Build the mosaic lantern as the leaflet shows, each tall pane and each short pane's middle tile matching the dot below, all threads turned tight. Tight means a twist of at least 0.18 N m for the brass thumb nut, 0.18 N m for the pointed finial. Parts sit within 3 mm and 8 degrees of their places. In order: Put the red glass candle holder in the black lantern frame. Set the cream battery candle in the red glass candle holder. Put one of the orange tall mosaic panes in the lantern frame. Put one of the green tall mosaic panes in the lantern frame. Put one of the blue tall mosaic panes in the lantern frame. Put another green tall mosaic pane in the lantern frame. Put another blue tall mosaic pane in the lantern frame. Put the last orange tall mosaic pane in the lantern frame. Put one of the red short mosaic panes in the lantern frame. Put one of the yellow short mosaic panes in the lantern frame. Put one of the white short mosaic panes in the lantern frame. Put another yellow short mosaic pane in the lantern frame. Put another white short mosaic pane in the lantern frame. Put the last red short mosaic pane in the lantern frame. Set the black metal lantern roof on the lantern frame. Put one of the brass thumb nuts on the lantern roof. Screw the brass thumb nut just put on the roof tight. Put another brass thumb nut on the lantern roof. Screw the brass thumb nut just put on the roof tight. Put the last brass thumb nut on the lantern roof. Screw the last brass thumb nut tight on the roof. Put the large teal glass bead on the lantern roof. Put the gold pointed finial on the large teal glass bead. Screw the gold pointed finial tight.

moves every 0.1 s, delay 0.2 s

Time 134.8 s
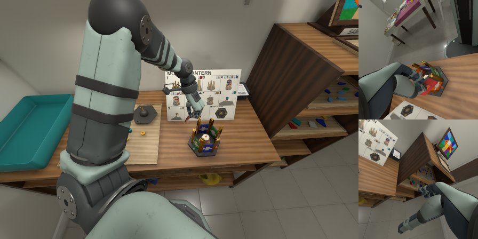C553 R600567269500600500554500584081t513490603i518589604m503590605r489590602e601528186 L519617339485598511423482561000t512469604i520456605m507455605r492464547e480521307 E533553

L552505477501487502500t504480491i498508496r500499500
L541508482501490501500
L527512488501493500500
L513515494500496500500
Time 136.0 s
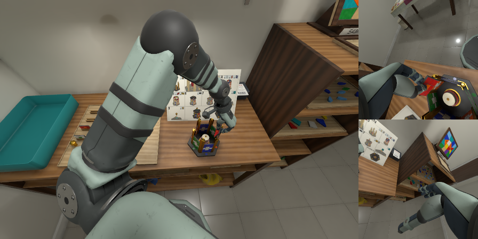C553 R600567269500600500554500584081t513490603i518589604m503590605r489590602e600528186 L544626329480597509412478543001t513468604i520455605m507455605r492464547e495527303 E533553

hold
hold
L497500500
L496500500
hold
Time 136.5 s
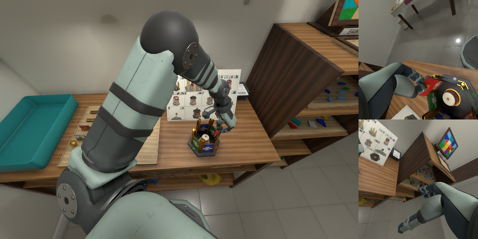C553 R600567269500600500554500584081t513490603i518589604m503590605r489590602e600528186 L544626329480597509412478543000t513468604i520455605m507455605r492464547e495527303 E533553

hold
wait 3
L505499499501504497500
L510499499501507494500
L508501498
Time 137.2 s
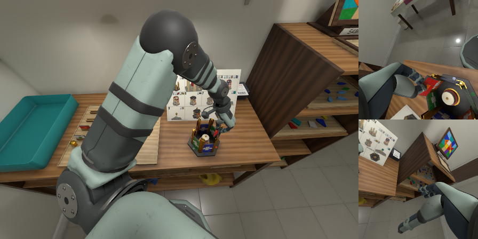C553 R600567269500600500554500584081t513490603i518589604m503590605r489590602e600528186 L544626329481598510413478543001t513468604i520455605m507455605r492464547e495527303 E533553

L504502498
L502502498
L502501498
L502501498500501499500
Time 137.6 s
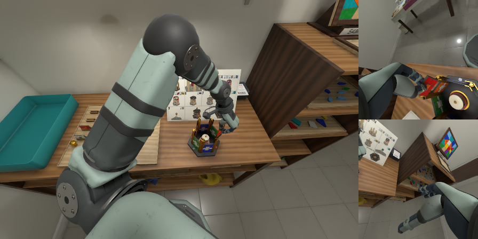C553 R600567269500600500554500584081t513490603i518589604m503590605r489590602e600528186 L548627328486598511414482548000t513468604i520455605m507455605r492464547e496528304 E533553

L501501498
L498501500499500496500
L495501502497499493500
L493502502495500490500
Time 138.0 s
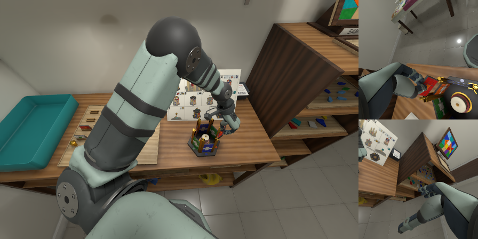C553 R600567269500600500554500584081t513490603i518589604m503590605r489590602e600528186 L549628328487599511414483549000t513468604i520455605m507455605r492464547e496529305 E533553

L492503503494500488500
L492504503494500489500
L494503502495500490500
L497502500
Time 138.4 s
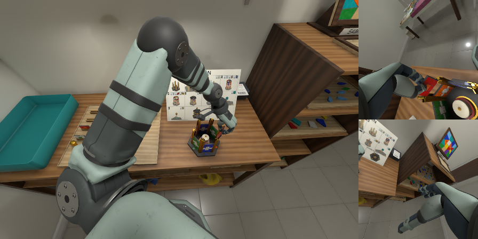C553 R600567269500600500554500584081t513490603i518589604m503590605r489590602e600528186 L547629329502600504413500549000t513468604i520454605m507455605r492464547e489532313 E533553

L498500499500500498500
hold
hold
hold
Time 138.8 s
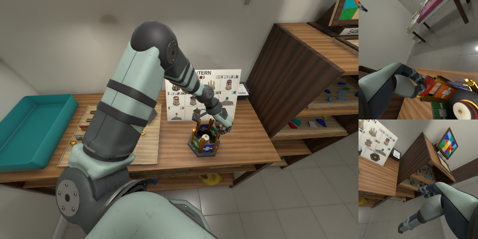C553 R600567269500600500554500584081t513490603i518589604m503590605r489590602e600528185 L547630329510600501413508549000t513468604i520454605m507455605r492464547e487533315 E533553

hold
L499509500
L499517499
L499516500t502481492i499508497m497513493
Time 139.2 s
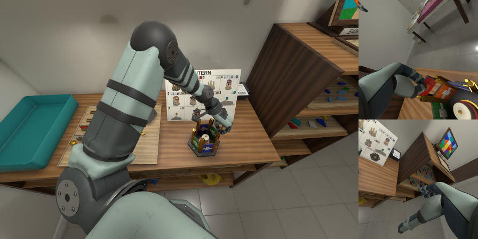C553 R600567269500600500554500584081t513490603i518589604m503590605r489590602e600528186 L547630329510600501413508549000t513468604i520454605m507455605r492464547e487534316 E533553

L499510500
L499505499
hold
hold
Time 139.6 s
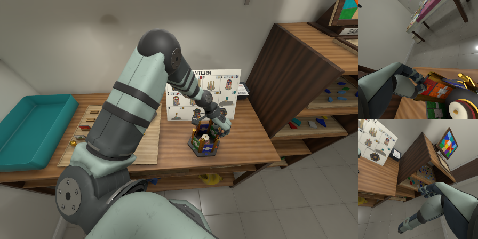C553 R600567269500600500554500584081t513490603i518589604m503590605r489590602e600528185 L547637329510600501413508549001t513468604i521454605m507456605r492464547e488538317 E533553

hold
L499500500t502485494i498505498m497510494
L499501500t501495498i499502499m499503498
Lt500501500i500499500m501500500
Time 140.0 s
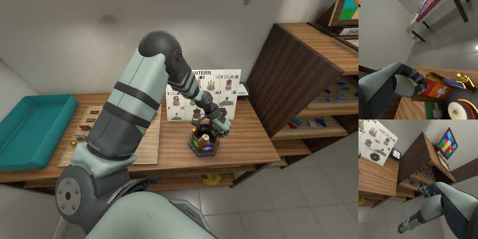C553 R600567269500600500554500584081t513490603i518589604m503590605r489590602e600528186 L547637329510600501413508549001t513468604i521454605m506456605r492464547e489538317 E533553

Lm501499500
Li500499500m501499500
Lt500501500i500499500m500499500
Lt500503500i500497500m500497500
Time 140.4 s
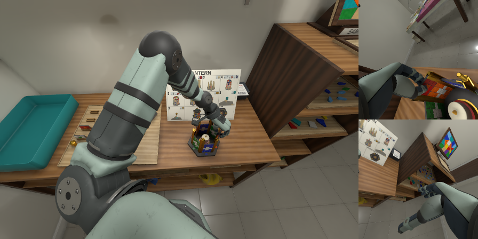C553 R600567269500600500554500584081t513490603i518589604m503590605r489590602e600528186 L547637329510600501413508549004t513470604i521453605m507454606r492464547e489538318 E533553

L498498499t500507500i500493500m500491499r500501502
L498489499t500507500i500493500m499491500r500502505
L498478500t500504500r500502506
L492468505500502500500t500501500m498498500r500502505
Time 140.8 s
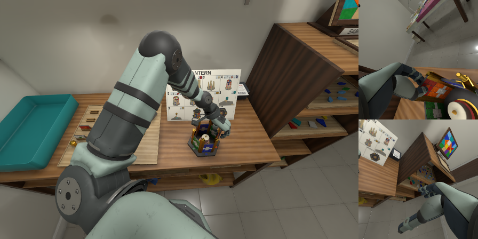C553 R600567269500600500554500584081t513490603i518589604m503590605r489590602e600528185 L547635329510600501413508549017t513476604i521447605m507446605r492465549e488537317 E533553

L482465511500504500500t500499500m499500500r500501504
L466478522500507501500i499500500
L453493531499511501500
L446500533499512501500
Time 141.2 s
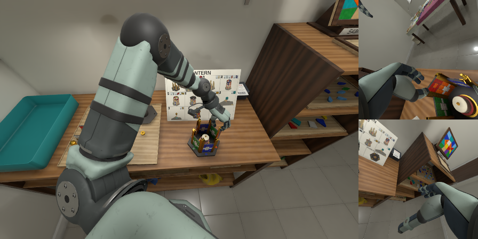C553 R600567269500600500554500584081t513490603i518589604m503590605r489590602e600528186 L539623335509600501416507554019t513477604i520445605m506445605r492467555e480530316 E533553

L445501530500512501500
L443500524500512501500
L441500518500512502500
L439503513501513502500
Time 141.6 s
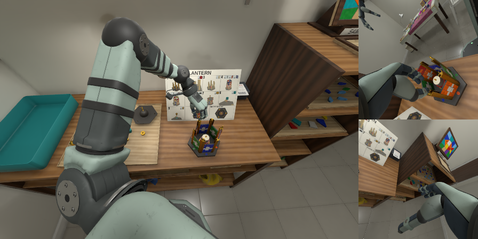C553 R600567269500600500554500584081t513490603i518589604m503590605r489590602e600528185 L515623347508600498428507569019t513476604i520445605m506445605r492467555e468535323 E533553

L441506509501513501500
L445509507500511501500
L449511505500510501500
L453513504500510501500
